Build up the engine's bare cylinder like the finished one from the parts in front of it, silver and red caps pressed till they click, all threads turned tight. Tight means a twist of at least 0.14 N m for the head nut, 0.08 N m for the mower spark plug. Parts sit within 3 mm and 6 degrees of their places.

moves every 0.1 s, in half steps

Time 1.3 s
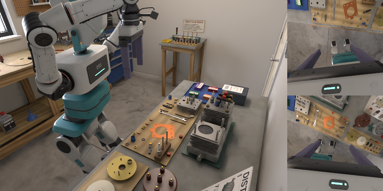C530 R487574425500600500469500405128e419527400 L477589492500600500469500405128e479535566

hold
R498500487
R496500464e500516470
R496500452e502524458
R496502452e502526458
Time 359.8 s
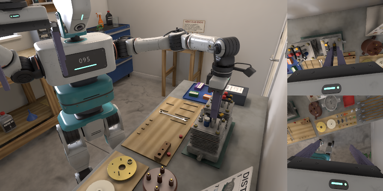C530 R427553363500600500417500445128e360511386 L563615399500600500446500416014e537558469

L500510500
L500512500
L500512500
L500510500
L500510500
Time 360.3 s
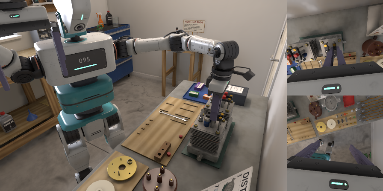C530 R427553363500600500417500445128e360511386 L563618399500600500446500416014e538559469

L500510500
L500510500
L500508500
hold
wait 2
L499504502500500500510
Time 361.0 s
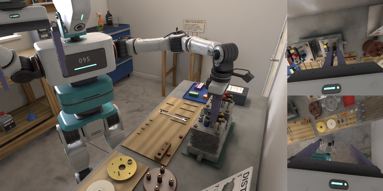C530 R427553363500600500417500445128e360511386 L563619399500600500446500416014e538560469

L499504502500500500507
hold
hold
hold
hold
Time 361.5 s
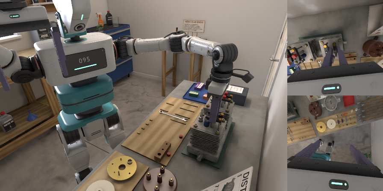C530 R427554363500600500417500445128e360511386 L563620399500600500446500416021e538560470

hold
hold
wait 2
L500476500
L497454501500500500504
L488442509
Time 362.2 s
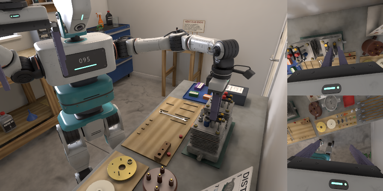C530 R427553363500600500417500445128e360511386 L563615399500600500446500416021e538558469

L476444519
L461460537e513476547
L446484549
L435518557
L432550559
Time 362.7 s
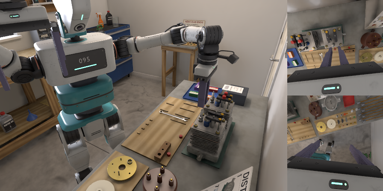C530 R427553363500600500417500445128e360512386 L551608410501600500446500416025e542554483

L438582554
L450602546
L462614535
L472618524e506536519
L482614515
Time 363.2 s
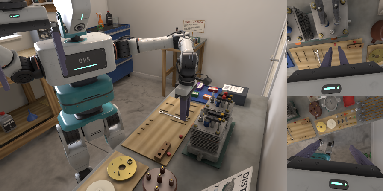C530 R427553363500600500417500445128e360511386 L539635421501600500446500416025e545565496

L489604507
L494582504
L499552502
L500524500
L500508500
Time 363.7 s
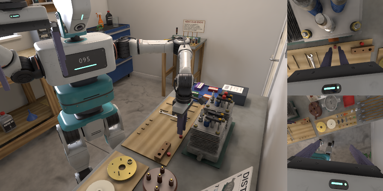C530 R427553363500600500417500445128e360511386 L537654422500600500446500416025e545571495

hold
hold
hold
hold
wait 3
L500520500
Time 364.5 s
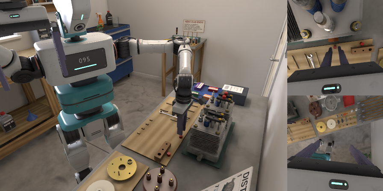C530 R427553363500600500417500445128e360511386 L537655422500600500446500416025e545572495

L500538500
L500542500
L500532500
L500518500
hold
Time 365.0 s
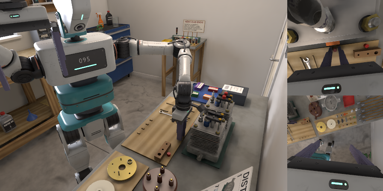C530 R427553363500600500417500445128e360511386 L537663422500600500446500416025e545575494

hold
L500498500500500500475
hold
L500500500
hold
hold
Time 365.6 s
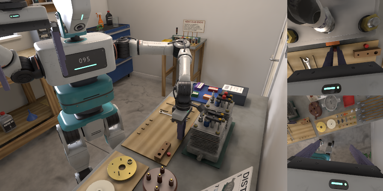C530 R427553363500600500417500445128e360511386 L537663422500600500446500416015e545575494

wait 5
L501502503
hold
hold
hold
L502478501
L502452501
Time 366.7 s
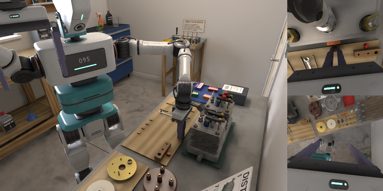C530 R427554363500600500417500445128e360511386 L537661422500600500446500416015e545574495

L503420497e499464508
L506396496
L511382493
L518378492
L526380486
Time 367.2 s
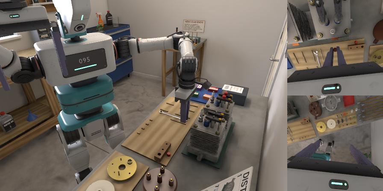C530 R427553363500600500417500445128e360512386 L540633421500600500446500416015e545564496

L536384481
L552394474
L565408468e487458455
L575436463
L580464461
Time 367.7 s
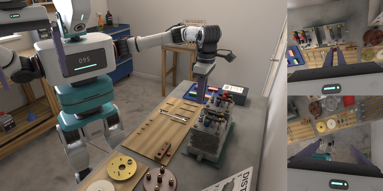C530 R427553363500600500417500445128e360511386 L555606413499600500446500416015e542554486

L574500465
L561526471
L538540482
L519540490
L505526498
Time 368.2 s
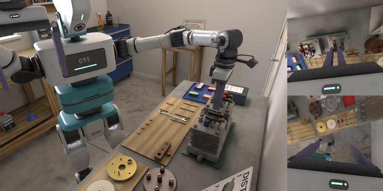C530 R427553363500600500417500445128e360512386 L568611407500600500446500416015e540556475

hold
L500502500
hold
hold
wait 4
L500502500
